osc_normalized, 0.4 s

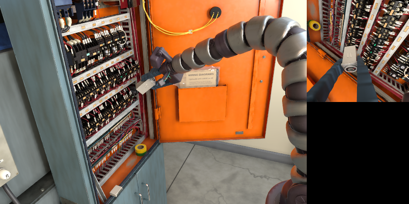R 716 -324 445, 87 -25 -43, 50 44 75, 46. Camera 157 630 833, 44 -79 -42, -89 -45 -7

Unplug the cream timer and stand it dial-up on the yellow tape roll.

[0.026, 0.060, -0.484, -0.193, 0.311, 0.221, 0.38]
